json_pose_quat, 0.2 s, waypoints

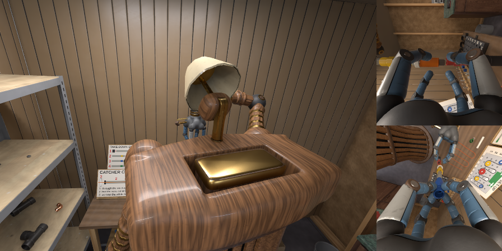R 417 -76 615, 0 -2 -100, 77 -63 1, 23, tips 0 -22 178, 21 0 179, 0 20 178, -21 0 179. L 424 -44 265, -27 -96 0, -68 19 -71, 58, tips 0 39 179, 39 0 179, 0 -39 179, -39 0 179. Base. Camera -453 298 1127, 86 -33 -39, -33 -94 5
{"right": {"position": [0.417, -0.076, 0.615], "rotation": [0.009, 0.904, 0.428, -0.005], "gripper": 0.023, "thumb": [0.000, -0.022, 0.178], "index": [0.021, 0.000, 0.179], "middle": [0.000, 0.020, 0.178], "ring": [-0.021, 0.000, 0.179]}, "left": {"position": [0.424, -0.044, 0.265], "rotation": [0.359, 0.179, -0.683, 0.611], "gripper": 0.058, "thumb": [0.000, 0.039, 0.179], "index": [0.039, 0.000, 0.179], "middle": [0.000, -0.039, 0.179], "ring": [-0.039, 0.000, 0.179]}, "base": [0.000, 0.000, 0.000]}

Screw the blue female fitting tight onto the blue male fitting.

{"right": {"position": [0.417, -0.076, 0.617], "rotation": [0.005, 0.904, 0.428, -0.007], "gripper": 0.007, "thumb": [-0.002, -0.011, 0.172], "index": [0.005, 0.001, 0.171], "middle": [0.002, 0.005, 0.170], "ring": [-0.001, -0.006, 0.168]}, "left": {"index": [0.040, 0.000, 0.179], "middle": [0.000, -0.038, 0.178]}}
